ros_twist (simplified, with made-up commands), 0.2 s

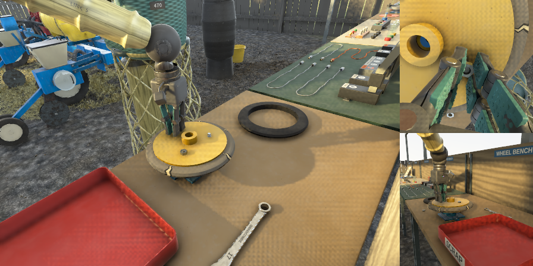R 644 -127 112, 0 0 -100, -80 -60 0, 12. Base. Camera 1199 -282 462, -77 32 -55, 43 90 -7

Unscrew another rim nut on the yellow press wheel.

twist: {linear: {x: 0.000, y: 0.000, z: 0.000}, angular: {x: 0.02, y: -0.01, z: 1.92}}
gripper: {position: 0.000}
cmd_vel: {linear: {x: 0.000, y: 0.000}, angular: {z: 0.00}}
